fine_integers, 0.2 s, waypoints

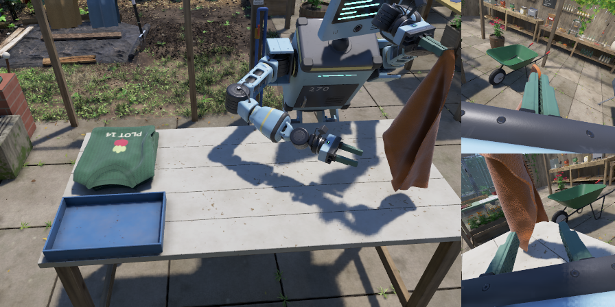R 673 -64 966, 53 84 -4, 85 -53 1, 59. L 687 88 1360, 89 43 -14, 44 -90 0, 3. Base. Camera 1657 -567 1798, -78 5 -63, 7 100 0
67258,-6401,96555,-16517,-9174,-15855,5888,68671,8819,135960,-21183,-4919,-18404,256,0,0,0

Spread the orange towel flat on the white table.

68791,-5254,95230,-16147,-9537,-15510,5888,68672,8838,135972,-21172,-4898,-18408,54,-3,-16,0
